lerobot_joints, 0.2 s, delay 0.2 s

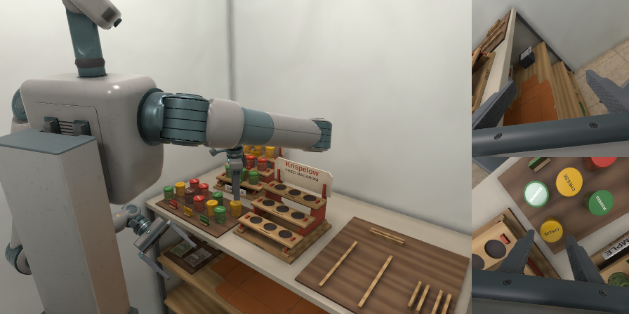R joints 71 39 -94 113 -110 82 -42, 516 -172 995, 0 0 -100, 88 47 0, 58. L joints -24 2 -16 111 -121 83 -123, 209 -79 869, -15 -89 -44, -78 38 -50, 128. Torso joints 918. Base. Camera -537 -611 1629, 85 35 -38, 37 -93 -2
{"right_j1.pos": 70.9, "right_j2.pos": 39.1, "right_j3.pos": -93.8, "right_j4.pos": 113.1, "right_j5.pos": -110.2, "right_j6.pos": 81.7, "right_j7.pos": -42.3, "right_grip.pos": 45, "left_j1.pos": -24.0, "left_j2.pos": 1.9, "left_j3.pos": -16.3, "left_j4.pos": 111.4, "left_j5.pos": -121.0, "left_j6.pos": 83.4, "left_j7.pos": -123.3, "left_grip.pos": 100, "t1.pos": 918.2, "forward.pos": 0.0, "left.pos": 0.0, "turn_left.pos": 0.0}

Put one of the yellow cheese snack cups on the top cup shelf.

{"right_j1.pos": 70.5, "right_j2.pos": 38.5, "right_j3.pos": -94.1, "right_j4.pos": 112.4, "right_j5.pos": -110.6, "right_j6.pos": 81.4, "right_j7.pos": -42.8, "right_grip.pos": 45, "left_j1.pos": -24.0, "left_j2.pos": 1.9, "left_j3.pos": -16.3, "left_j4.pos": 111.4, "left_j5.pos": -120.9, "left_j6.pos": 83.4, "left_j7.pos": -123.3, "left_grip.pos": 100, "t1.pos": 918.3, "forward.pos": 0.1, "left.pos": 0.1, "turn_left.pos": 0.0}
